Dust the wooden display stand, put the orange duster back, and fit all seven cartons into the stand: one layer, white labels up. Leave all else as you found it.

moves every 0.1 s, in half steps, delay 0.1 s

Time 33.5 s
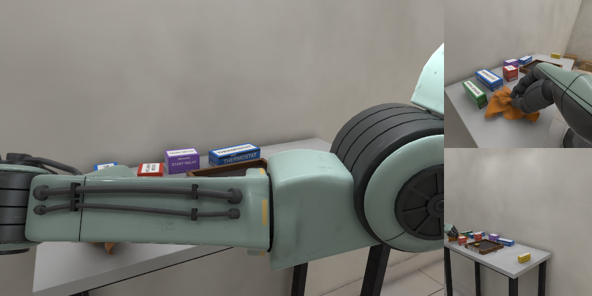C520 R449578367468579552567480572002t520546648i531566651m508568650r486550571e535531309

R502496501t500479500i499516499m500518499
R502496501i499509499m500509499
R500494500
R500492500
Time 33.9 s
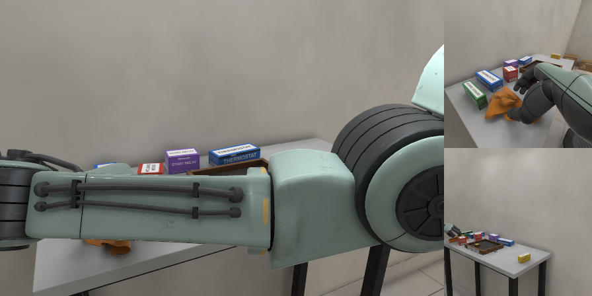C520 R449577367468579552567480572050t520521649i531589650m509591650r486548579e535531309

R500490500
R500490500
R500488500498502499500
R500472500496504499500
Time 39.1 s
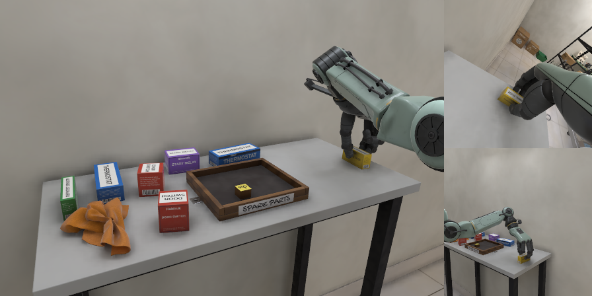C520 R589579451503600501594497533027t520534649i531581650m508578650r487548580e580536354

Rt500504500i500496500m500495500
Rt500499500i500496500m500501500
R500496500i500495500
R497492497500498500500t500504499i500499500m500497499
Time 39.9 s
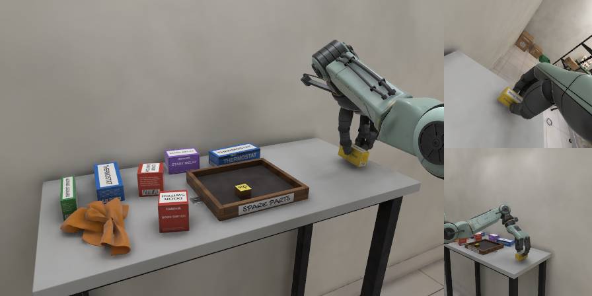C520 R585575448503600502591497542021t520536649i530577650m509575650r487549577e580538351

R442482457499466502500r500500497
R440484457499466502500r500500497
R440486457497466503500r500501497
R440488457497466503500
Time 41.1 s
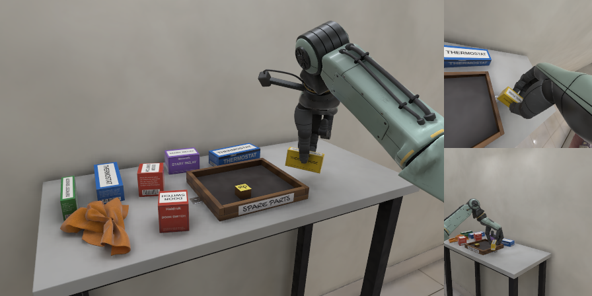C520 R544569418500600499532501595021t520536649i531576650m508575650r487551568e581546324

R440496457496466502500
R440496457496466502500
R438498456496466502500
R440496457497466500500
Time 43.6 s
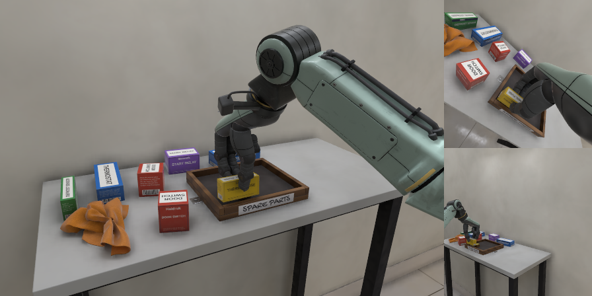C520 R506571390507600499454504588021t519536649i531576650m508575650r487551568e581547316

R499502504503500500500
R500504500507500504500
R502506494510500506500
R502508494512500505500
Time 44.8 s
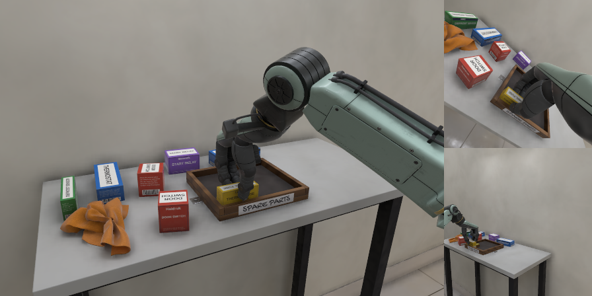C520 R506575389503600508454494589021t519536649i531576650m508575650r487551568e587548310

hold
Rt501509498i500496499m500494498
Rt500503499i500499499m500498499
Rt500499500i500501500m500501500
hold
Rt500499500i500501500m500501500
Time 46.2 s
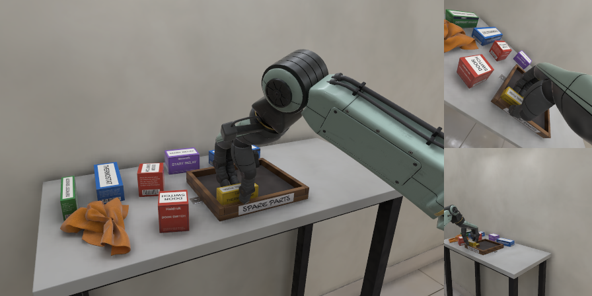C520 R506576389503600509454494588034t519529649i531582650m508583650r487548577e587548310

Rr500500502
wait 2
R500496500500498500500
R500492500500494500500
R500478500499486502500
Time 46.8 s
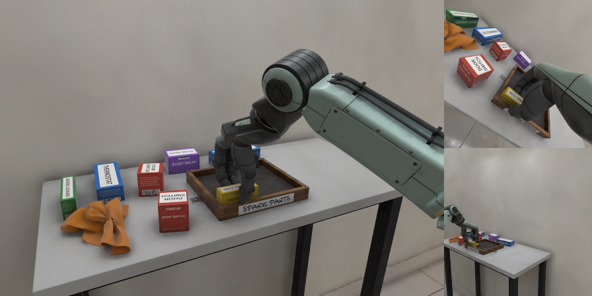C520 R506576389503600509453494588033t520530649i531582650m508582650r487548580e587548310

R500464500499478502500
R495454503499470502500
R484450507497466500500t500499500i500501500m500502500
R466452513497466500500t500496500i500504500m500505500
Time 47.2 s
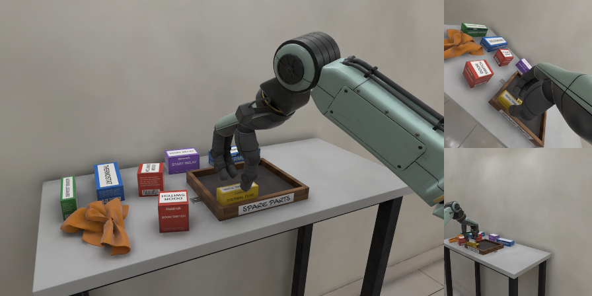C520 R505568389501600508439494579033t520530649i531582650m508582650r487548580e586548312

R449458517497466500500t500492500i500508500m500508500
R438466518497466500500t500490500i500510500m500510500
R432470521499466502500t500489500i500511500m500511500
R431472523499466502500t500491500i500508500m500509500
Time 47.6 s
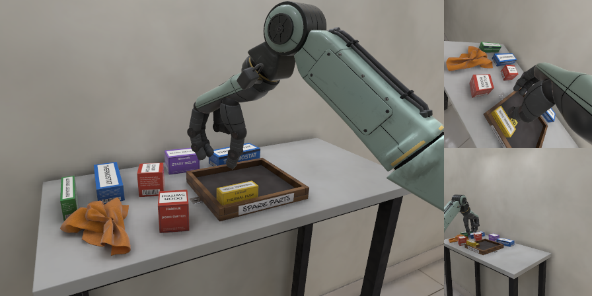C520 R495559392499600506420495560048t519523649i531590650m508590650r487548580e576546322

R431474523497466500500i500505500
R429474522497464500500
R429474522499464502500
R429474522499466502500
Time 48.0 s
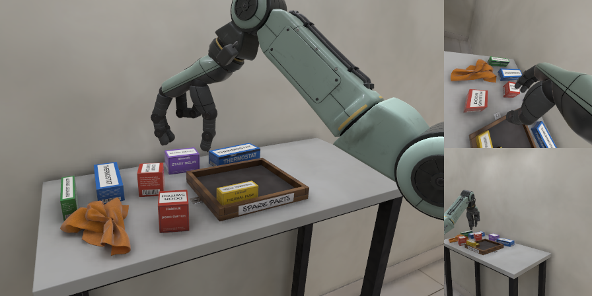C520 R479553397498600505407496536065t519514649i531598650m508598650r487548580e563540336

R431476523499466502500
R429474522497466500500
R429474522497466500500
R429474522499466502500
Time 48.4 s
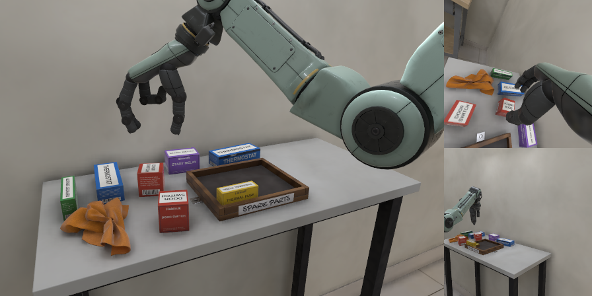C520 R463547402497600502401497510065t519514649i531598650m508599650r487548580e549529349

R429476522499466502500
R434478520499470502500
R442480519500472500500
R449484517500474500500
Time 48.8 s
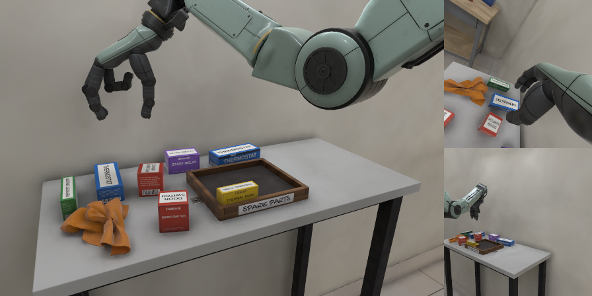C520 R447542407497600500401497484065t519514649i531598650m508599650r487548580e536514360

R454486514499478502500
R461490512499480502500
R472498508500486500500
R485504503500492500500
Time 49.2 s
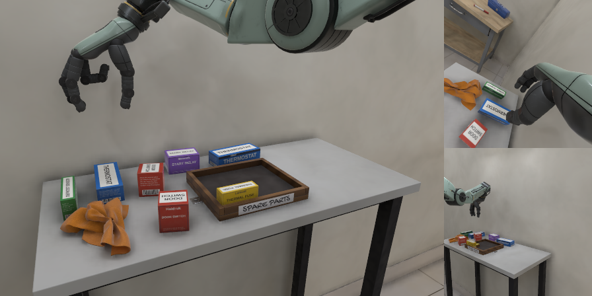C520 R437539410498600499406497465065t519514649i531598650m508599650r487548580e527496368

R494506500
R499502502502500501500
R500502500
hold
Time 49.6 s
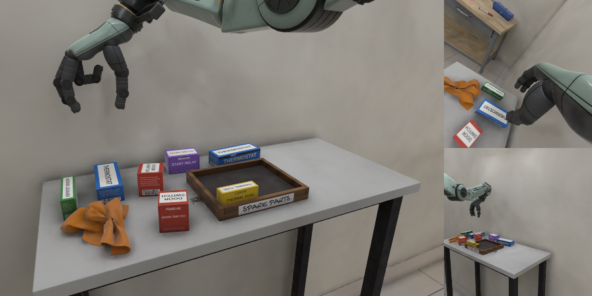C520 R435539411498600499408498462065t519514649i531598650m508599650r487548580e525492370

hold
hold
R500504500
R502514501e500514500
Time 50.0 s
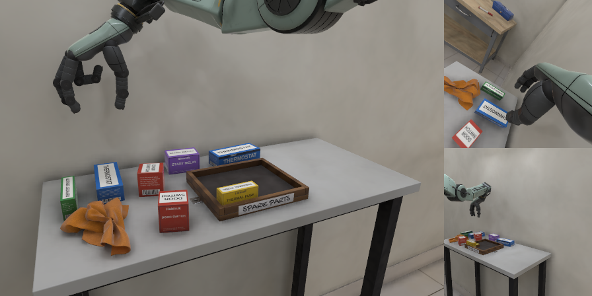C520 R435540411498600499408498462065t519514649i531598650m508599650r487548580e525492369

R500528500e500532500
R500540500e500544500
R500548500e500546500
R500554500e501546498
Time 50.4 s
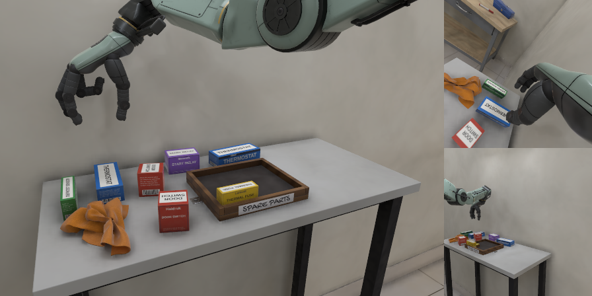C520 R435547411498600499408498462065t519514649i531598650m508599650r487548580e525498369

R500550500e500544500
R500544500e500542500
R500538500e500542500
R500542500e500542500
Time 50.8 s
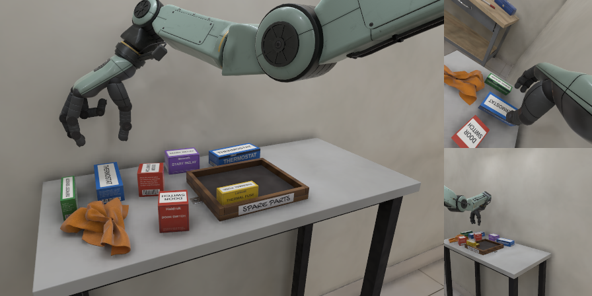C520 R435558411498600499408498462065t519514649i531598650m508599650r487548580e525508369

R500542500e500542500
R500540500e500542500
R500534500e500542500
R500524500e500536500
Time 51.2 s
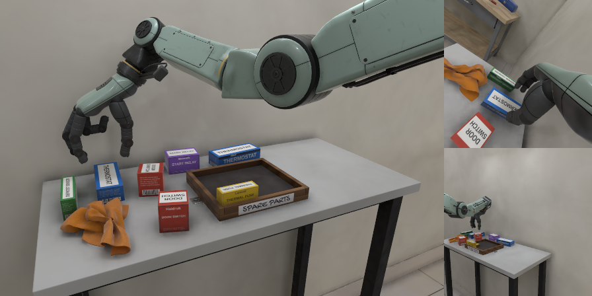C520 R435567411498600499408498462065t519514649i531598650m508599650r487548580e525518369

R500510500
hold
hold
hold
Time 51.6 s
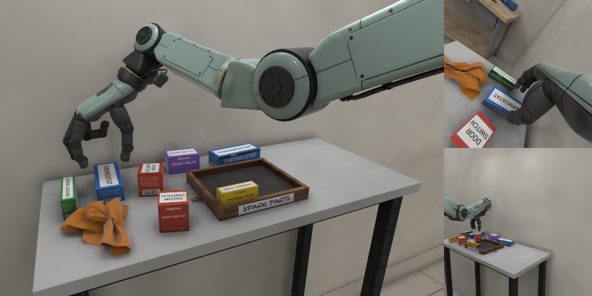C520 R435569411498600499408498462065t519514649i531598650m508599650r487548580e525522369

hold
R500506500
R501512498
R501526498
R500536500
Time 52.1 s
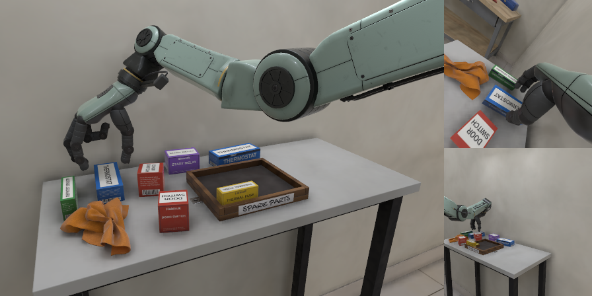C520 R435571411498600499408498462065t519514649i531598650m508599650r487548580e525523369

R500538500
R500532500t500503500i500498500m500498500
R500520500t500507500i500495500m500495500
R500508500m500495500
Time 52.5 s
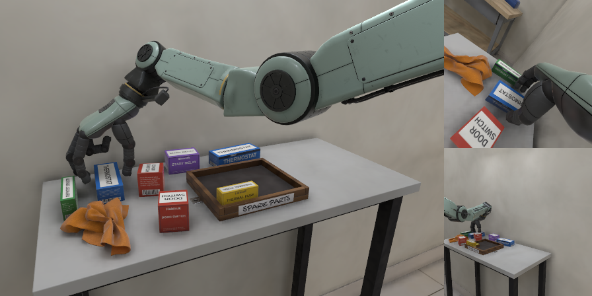C520 R435579410498600499408498462064t519514649i531598650m508598650r487548580e525524369

Ri500495500m500494500
Rt500499500i500495500m500494500
Ri500495500m500494500
Ri500495500m500494500
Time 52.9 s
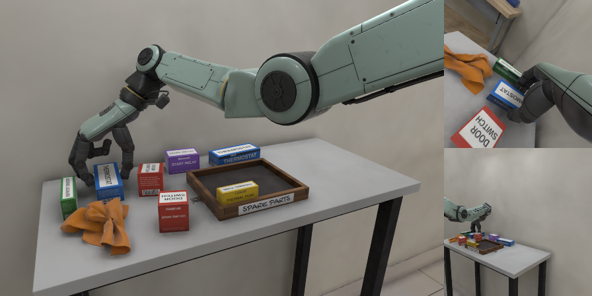C520 R435580411498600499408498462052t519520649i531591650m508591650r487548580e525524369

Ri500495500m500499500
R502496501500502500500i500495500
R502492501500506500500t500503499i500499500m500498499
R500476500500514500500t501509499i500498500m500495499r500500498
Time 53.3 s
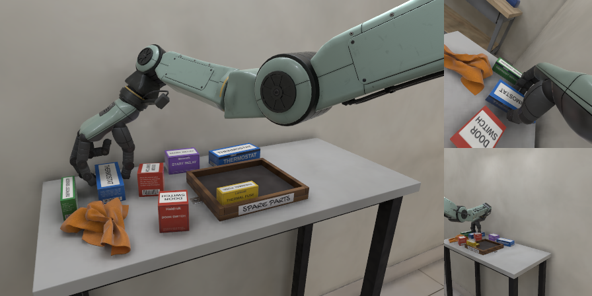C520 R435579411498600499407498462051t519517649i531586650m508588650r487548580e526524369

R501460498500524500500t501513498i499497499m500493498r500500496
R506450500500530500500t501513498i499495498
R513448500500534500500t500513498i499493498m500492498r500500496
R527452505500536500500r500500497
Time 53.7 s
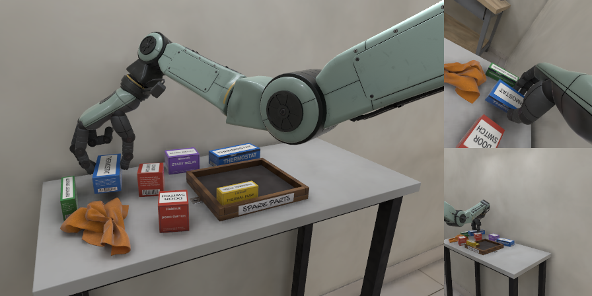C520 R436572411497600500402497478048t520520648i531587650m508587650r487548576e528531365

R546460507500534500500r500500497
R563464512498534499500r500501497
R572468514498536499500
R578476516498536499500r500501497
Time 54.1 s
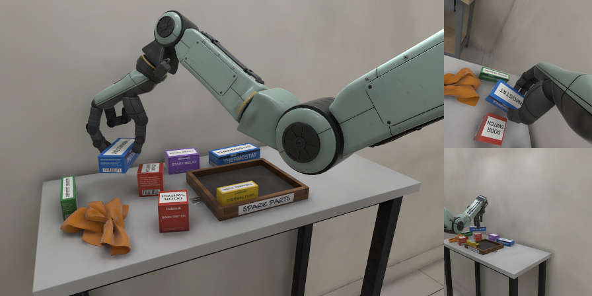C520 R445562412497600500400497506047t520519648i531586649m508586650r487548573e534541361

R580484517500534497500
R580492517500534497500r500501497
R581498516500536497500
R584500516500536497500
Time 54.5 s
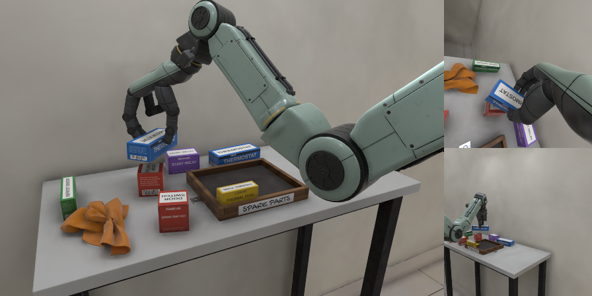C520 R463558416497600501406497533047t519519648i531586649m508586650r487550570e543550358

R582500517500536497500r500502499
R582502517500536497500
R582502517500536497500
R581508516498534499500
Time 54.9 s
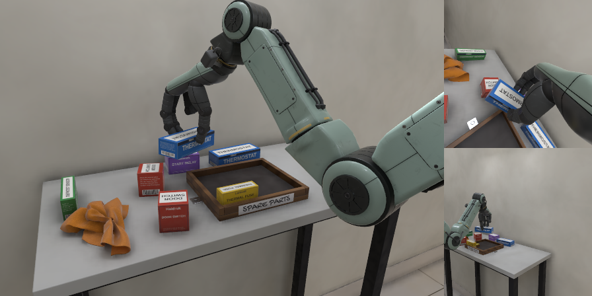C520 R481558419497600502419497559047t519519648i531586649m508586650r487552568e552557355

R578516516498534499500
R574524515500536497500
R571528515500536497500
R565530513500532497500
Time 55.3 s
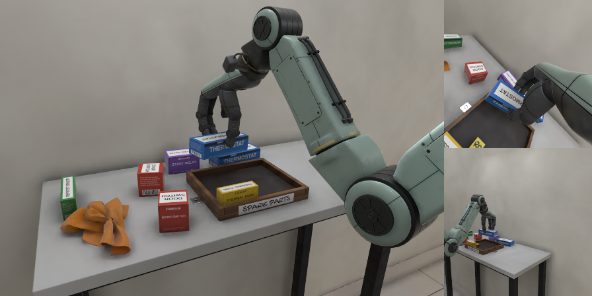C520 R499561423497600502438497579047t519519648i531586649m508586650r487552568e560563350

R553532511500526497500
R535530508500518497500
R517528504500508497500
R507522501
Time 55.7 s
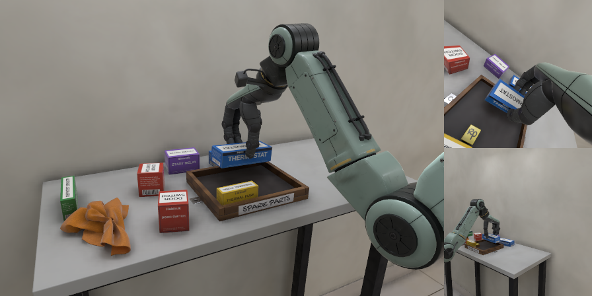C520 R510567425498600502456497590047t519519648i531586649m508586650r487552568e565567345

R501514498
R500506500
R500502500500502500500
hold
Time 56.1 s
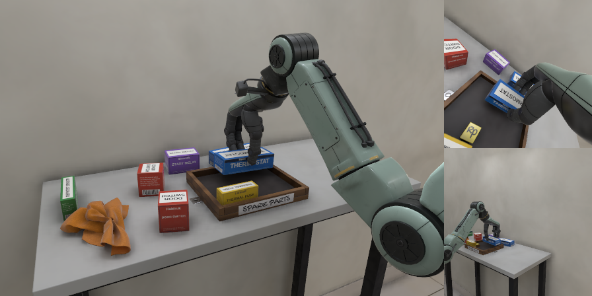C520 R511571425499600502456498590047t519519648i531586649m508586650r487552568e567568343

hold
R499500502
R497502503
R497504503
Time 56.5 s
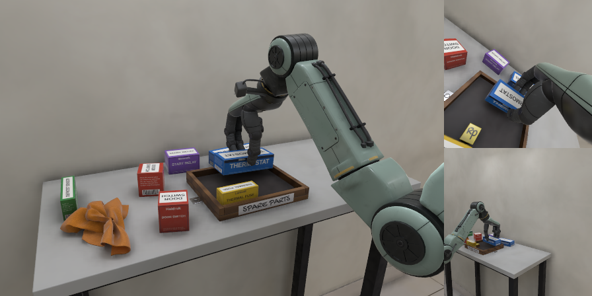C520 R511571425499600502457498590047t519519648i531586649m508586650r487552568e567568343

R499506504503500500500
R499510504
R500512503
R502512504
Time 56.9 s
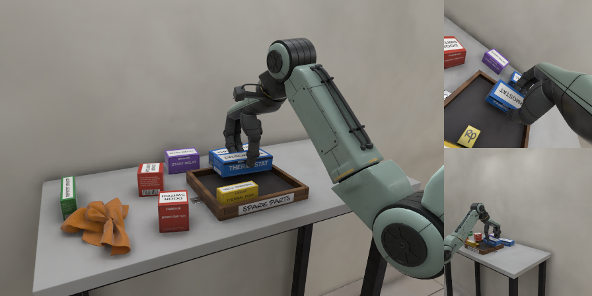C520 R511573426499600503457497590047t519519648i531586649m508586650r487552568e567568343

R502510504
R502508504
R500506503
R500506503
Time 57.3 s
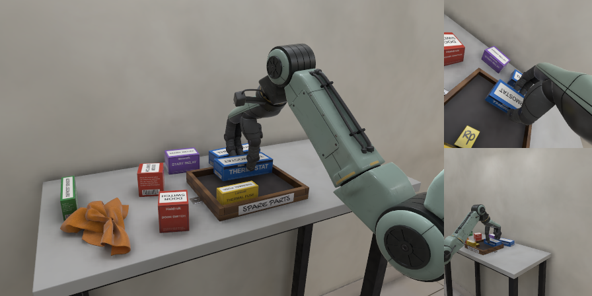C520 R511576427499600503457497590047t520519648i531586649m508586650r487552568e568569342

hold
R502502501i500495499
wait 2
R500502500t499507500i500498500m500497499
Rt499500500i499500500m500499500
Rt500499500i500501500m500501500
hold
Rt500499500i500501500m500501500
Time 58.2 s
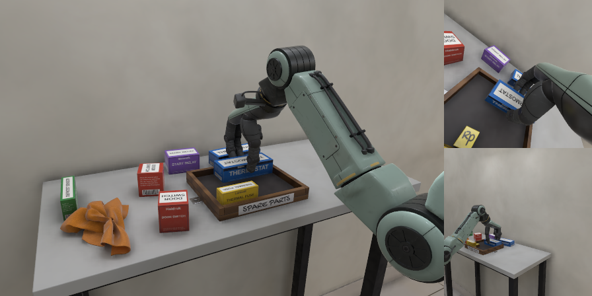C520 R511576427499600503457497590050t520517649i531587650m508587650r487552568e568569342

Ri500501500m500501500
Rt500496500i500505500m500506500r500500501
Rt500496500i500507500m500509500r500498505
Rt500498500i500507500m500507500r500497508
Rt500501500r500497508
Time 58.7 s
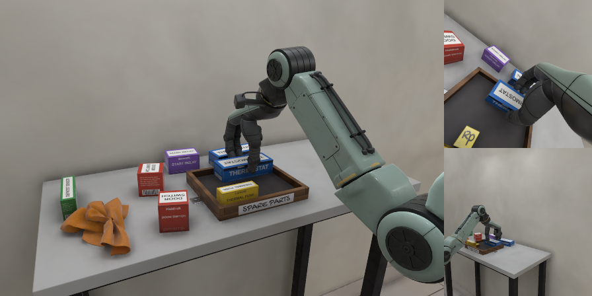C520 R511576427499600503457497590061t520513649i531593650m508594650r487551571e568569342

Rt500502500r500499506
Rt499503500r500500504
Rr500500503
hold
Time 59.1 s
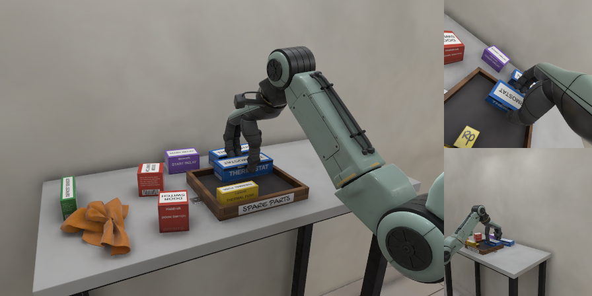C520 R511576427499600503457497590060t519516649i531595650m508595650r487549579e568569342

hold
R500496500500498500500
R498490499500494500500
R493478496500486500500
R482468493500476500500t500502500i500499500m500498500
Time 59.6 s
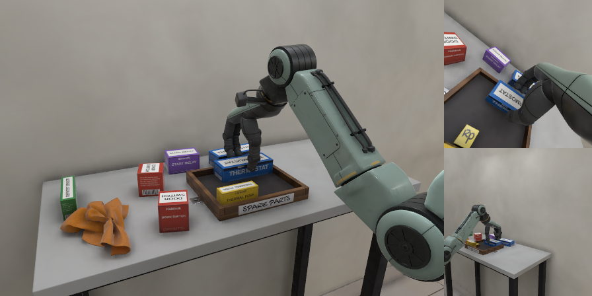C520 R511575427499600503454497589060t519516649i531595650m508595650r487549580e568569342

R460466485500468500500t500505500i500495500m500494500
R441468477500466500500t500509500i500492500m500491500
R428470471500464500500t500505500i500495500m500495500
R422476468499464502500t500504500i500496500m500495500
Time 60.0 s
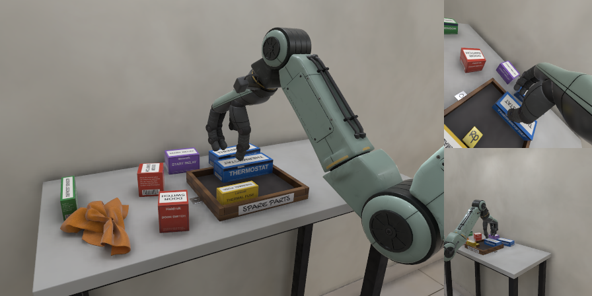C520 R501567423499600503434497575047t519522649i531589650m508589650r487549580e564566347

R422482468499464502500t500503500i500496500
R419486469499464502500t500503500
R418492467499464502500t500501500i500499500m500498500
R419498466499464502500t500506499i500498500m500497499r500500498
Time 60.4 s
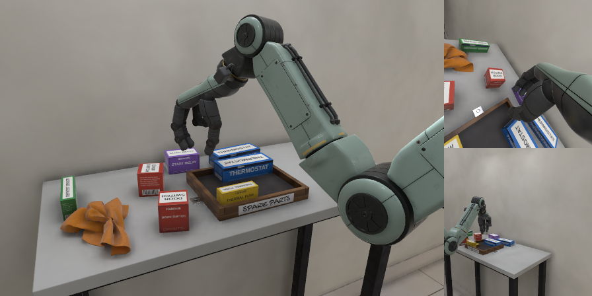C520 R483564416498600502415497553040t519526649i531585650m508585650r487549580e556561351

R419500466499464502500t500499500i500501500m500499500r500499500
R418500467500464503500t500503500i500498500m500499500r500500499
R418500467500464503500t500499500i500501500m500502500r500500501
R418500467499464502500
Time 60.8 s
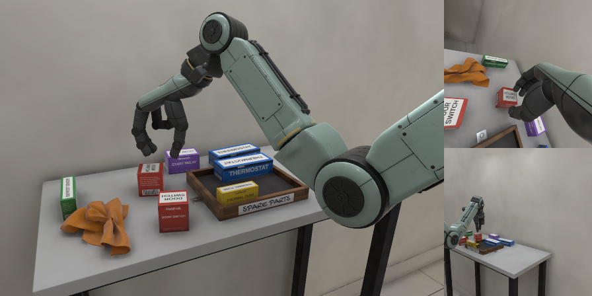C520 R464564408497600501404497527037t519528649i531584650m508584650r487548579e547556353

R418500467499464502500i500501500
R419502469500464503500
R422504468500464503500
R426504469500464503500
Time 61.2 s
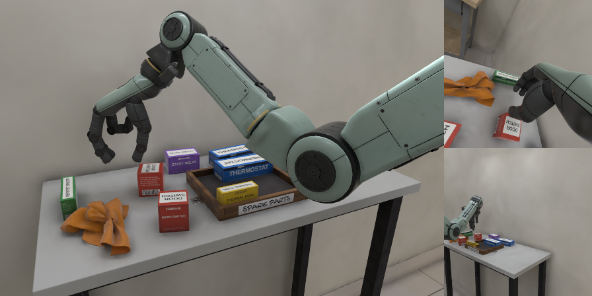C520 R446564401497600500400497499039t519527648i531585650m508585649r487548579e537548355

R428504471500464503500
R429506472499466502500
R435508474499468502500
R444508479500472503500
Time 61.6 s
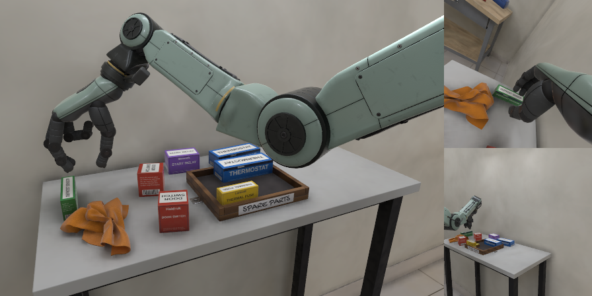C520 R430565394497600499404497472039t519527648i531585650m508585649r487548579e526536358

R462510486500482503500
R481510495502490501500
R494508498
hold
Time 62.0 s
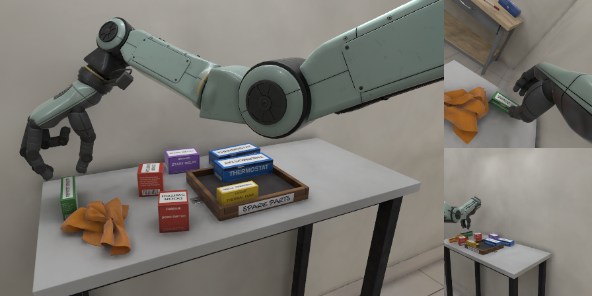C520 R423567391497600499409497459039t519527648i531585650m508585649r487548579e519525359

hold
hold
R500506500
R500514500
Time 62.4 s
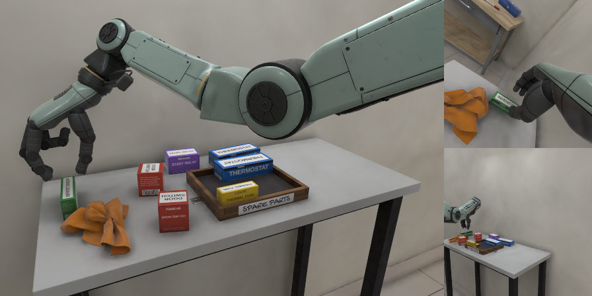C520 R423567391497600499409496460039t519527648i531585650m508585649r487548579e519526359

R500526500
R500538500
R500538500
R500532500t500501500i500499500m500499500
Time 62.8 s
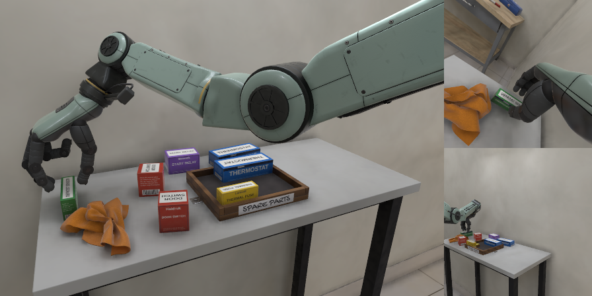C520 R423574391497600499409497460039t519527648i531585650m508585649r487548579e519527359

R500520500t500504500i500496500m500496500
R502510501
Rt500504500i500496500m500496500
R500502500t500503500i500496500m500496500
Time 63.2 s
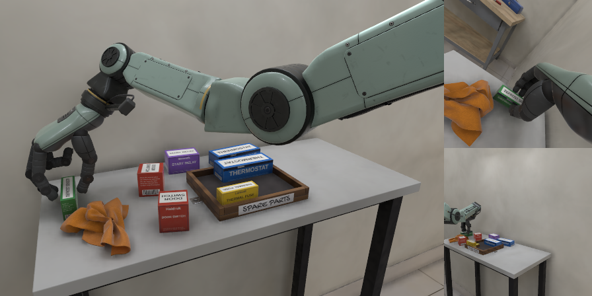C520 R423578391497600499409496460032t519531648i531582650m508582649r487548579e520528359

Rt500503500i500496500m500496500
Rt500503500i500496500m500496500
Rt500503500i500496500m500496500
Rt500503500i500496500m500496500
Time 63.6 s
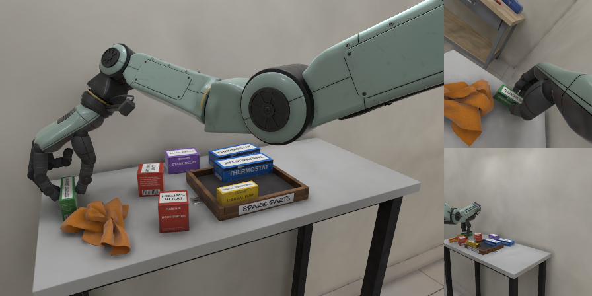C520 R422578391497600499409496460024t520534648i531577650m508577650r487548579e520528359

Rt500499500i499500500m499500500
R501496498t500504499i499499499m500499499r500500499
R500486500t501509498i499497499m500497499r500500496e500486500
R500474500t501512497i500496499m500495498e499470502
R500464500r500500496e499462502
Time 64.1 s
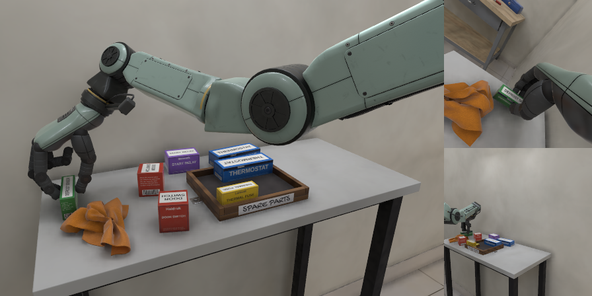C520 R423577391497600499409496460022t520535648i530576650m508576650r487548578e520527359

R503458500i500494499m500494498r500500497e500460503
R500448500r500500497e499456502
R500448500r500500497e499456502
R500454500r500501497e499456502
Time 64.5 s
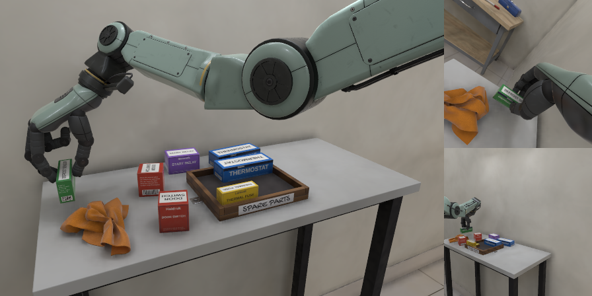C520 R423567391497600499409496460021t520536648i531576650m508576650r487549573e520518359

R500456500e499456502
R500456500r500501497e499458502
R500460500e500460500
R500462500e500460500
